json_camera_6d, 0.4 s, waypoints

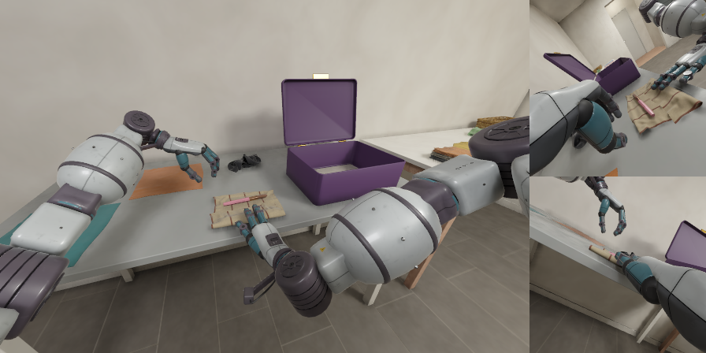R -22 224 585, -22 56 80, -22 -83 51, 35, tips 73 128 92, 38 177 120, 6 189 126. L -217 -6 700, 30 80 52, -92 38 -6, 36, tips 21 -30 153, 29 -86 154, 6 -87 155. Base. Head -16 28. Camera 1215, 0 -88 -47
{"right": {"position": [-0.022, 0.224, 0.585], "rotation": [-0.951, 0.066, -0.301, -0.221, -0.829, 0.514], "gripper": 0.035, "thumb": [0.073, 0.128, 0.092], "index": [0.038, 0.177, 0.120], "middle": [0.006, 0.189, 0.126]}, "left": {"position": [-0.217, -0.006, 0.700], "rotation": [0.241, 0.459, -0.855, -0.923, 0.381, -0.056], "gripper": 0.036, "thumb": [0.021, -0.030, 0.153], "index": [0.029, -0.086, 0.154], "middle": [0.006, -0.087, 0.155]}, "base": [0.000, 0.000, 0.000], "head": [-0.281, 0.485]}

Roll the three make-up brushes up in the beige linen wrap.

{"right": {"position": [-0.023, 0.220, 0.586], "rotation": [-0.949, 0.071, -0.308, -0.231, -0.821, 0.522], "gripper": 0.034, "thumb": [0.072, 0.128, 0.092], "index": [0.037, 0.173, 0.124], "middle": [0.006, 0.188, 0.126]}, "left": {"position": [-0.168, -0.002, 0.700], "rotation": [0.318, 0.441, -0.839, -0.929, 0.322, -0.182], "gripper": 0.069, "thumb": [0.021, -0.012, 0.153], "index": [0.029, -0.104, 0.154], "middle": [0.006, -0.104, 0.155]}, "base": [0.000, 0.000, 0.000], "head": [-0.281, 0.485]}
